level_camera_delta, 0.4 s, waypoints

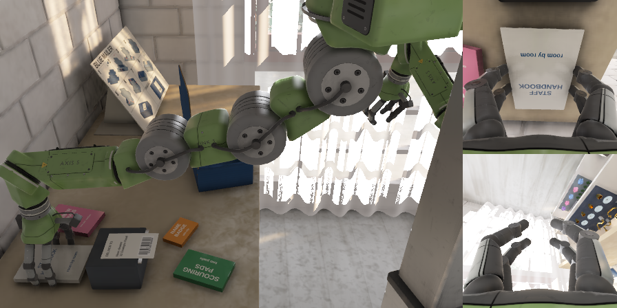R 439 614 1135, -9 95 30, -96 0 -29, 34, tips 18 -25 146, 18 25 146, -18 25 147, -18 -24 147. L -423 734 680, 0 100 0, -3 0 -100, 100, tips 19 59 148, 18 -56 147, -18 -56 147, -18 59 146. Base. Camera 754, -1 55 84, 100 2 0

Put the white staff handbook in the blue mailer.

R501500500500500500501t500500500i500500500m500500499r500500499 L523356570503506516485t500489501i500520501m500521501r500476501 B500500500
